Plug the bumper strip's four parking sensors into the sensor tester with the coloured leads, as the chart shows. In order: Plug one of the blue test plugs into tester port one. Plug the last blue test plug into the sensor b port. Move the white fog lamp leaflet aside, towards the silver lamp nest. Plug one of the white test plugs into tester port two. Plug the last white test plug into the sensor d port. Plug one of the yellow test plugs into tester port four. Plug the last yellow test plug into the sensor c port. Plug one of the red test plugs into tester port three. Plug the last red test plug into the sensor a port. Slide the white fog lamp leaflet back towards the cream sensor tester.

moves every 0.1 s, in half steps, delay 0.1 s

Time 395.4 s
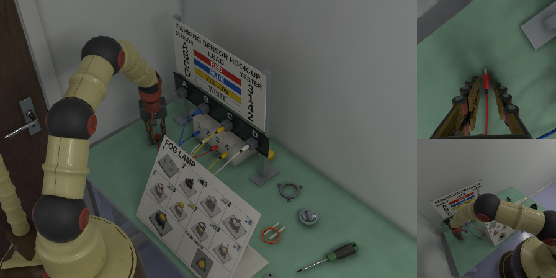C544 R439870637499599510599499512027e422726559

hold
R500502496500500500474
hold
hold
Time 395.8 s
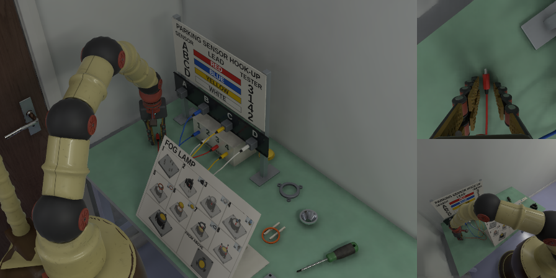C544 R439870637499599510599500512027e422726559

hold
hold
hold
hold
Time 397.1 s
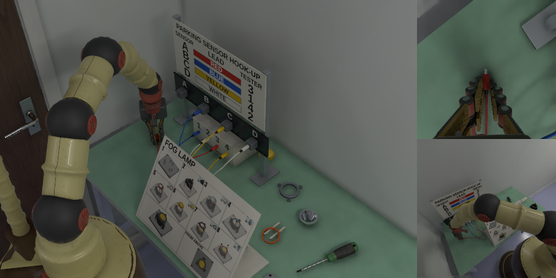C544 R440870637499599510600500509011e422725559

R502420502500540502500
R504406500498550502500
R510406507498556502500
R513414509498560502500
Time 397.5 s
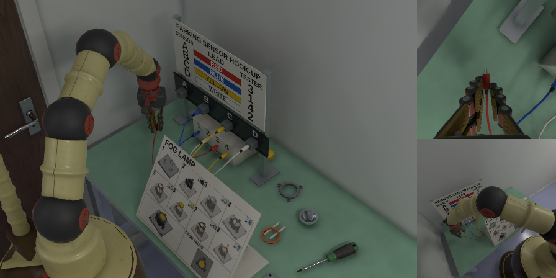C544 R441852638501599510597502475011e421715553

R519424513498560500500
R523430518498560498500
R528438524500556496500
R532448526500550496500
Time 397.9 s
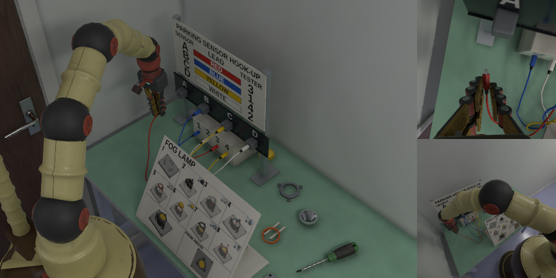C544 R445840642505600508580501440011e420711552

R534466527500534498500
R530484522500518498500
R519494511
hold
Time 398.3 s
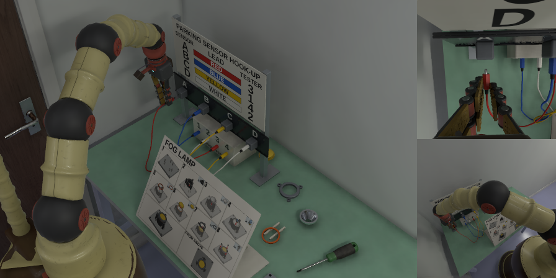C544 R452834647508599506565499424011e422713554

hold
hold
hold
R500498498
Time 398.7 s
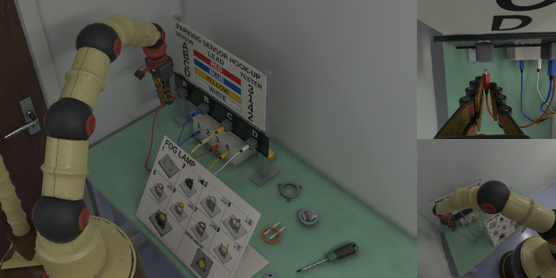C544 R451834647509599507566499424011e422712554

R502498498
R502498498
hold
hold
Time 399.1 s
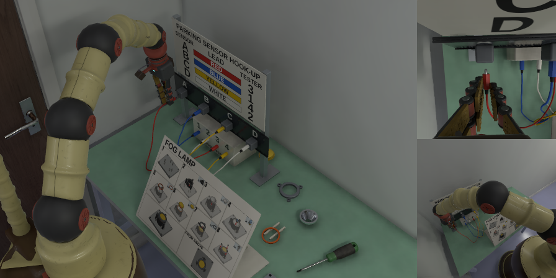C544 R452834648509599506566499425011e422713554

hold
R500494498
R502492502
R504492504
R506492504
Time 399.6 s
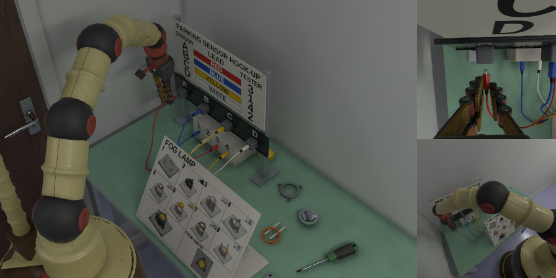C544 R452834648509599507566499425011e422713555

R506492504
R508492503
R508496503
R508496503
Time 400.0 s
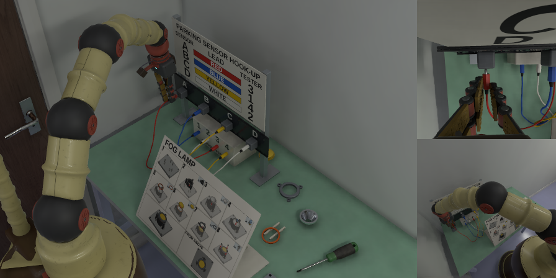C544 R454833649508599506566499424012e423714555

R508496507
R510496507502500500500
R509494509
R511494509
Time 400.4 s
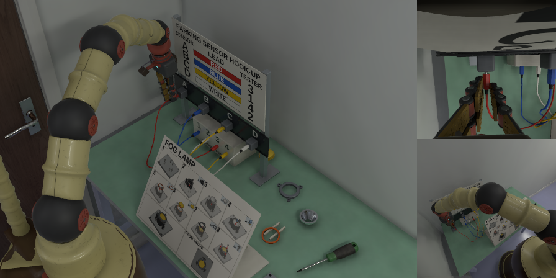C544 R455833650508600506565499424011e424716556

R513494511
R513494511
R511494509
R513492511
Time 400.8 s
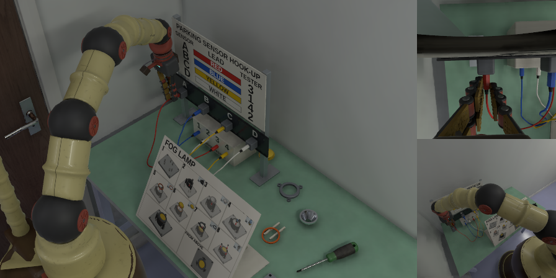C544 R456833651507600505565499424011e425717557

R517492513
R519492515
R500496498502500498500
hold
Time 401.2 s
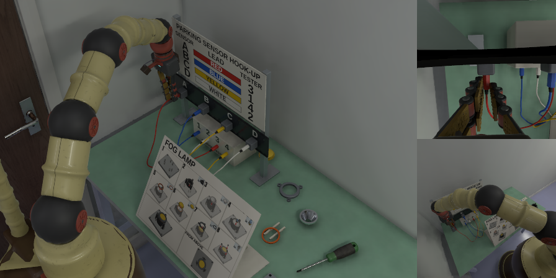C544 R456833651507600505566499424011e425718558

hold
hold
hold
hold
R500494498504500498500
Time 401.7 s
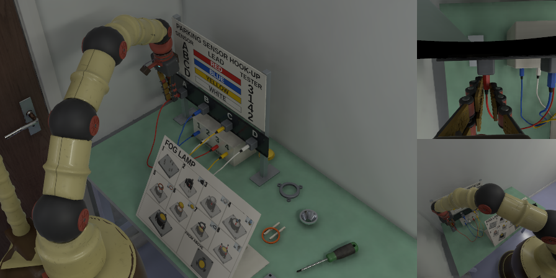C544 R456833651507600505566499424011e425717557

R498494496
hold
R498492496
hold
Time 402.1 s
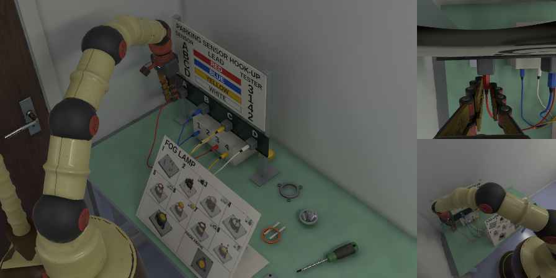C544 R456834651508599506565500424011e424716556

hold
R498492496502500498529
hold
hold
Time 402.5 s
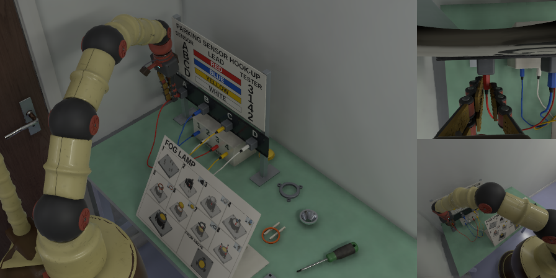C544 R456834651508599507565500424011e424715556

hold
hold
R498494496500500500500
hold
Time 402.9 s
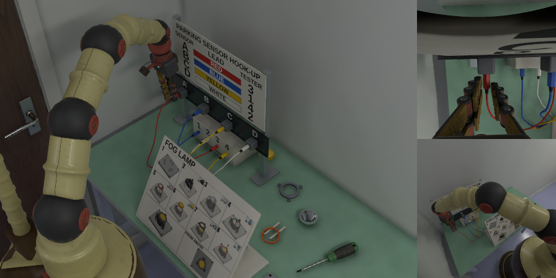C544 R455833651509599507565500424024e424715556

hold
hold
hold
R495482492
